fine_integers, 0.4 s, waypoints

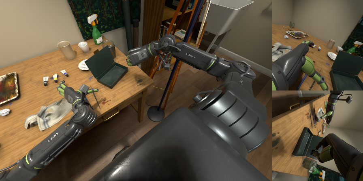R 484 -310 159, 77 -3 -64, 0 100 -5, 3, tips 15 35 123, 16 60 124, 7 45 62, -10 43 56, -22 42 51. L 521 -21 120, 71 -53 -47, -67 -71 -21, 96, tips 15 36 106, 21 -130 107, 4 -131 108, -13 -131 104, -30 -124 85. Camera 79 -46 543, 47 -35 -81, -60 -80 0
48359,-31030,15911,-247,22648,-542,263,1511,3490,12274,1578,5965,12410,653,4540,6245,-1026,4307,5598,-2200,4207,5067,52134,-2072,11971,22847,-10867,14917,9600,1505,3637,10636,2125,-13035,10707,396,-13093,10788,-1291,-13065,10409,-3028,-12401,8470

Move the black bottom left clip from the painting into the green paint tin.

57189,-24204,8919,-1513,22948,639,0,2002,6860,10489,2318,2641,10552,647,4459,6298,-1060,4257,5564,-2162,4205,5060,52209,-2038,11899,22848,-10869,14908,9600,1441,3651,10636,2118,-13032,10711,382,-13149,10723,-1284,-13067,10403,-3036,-12482,8401
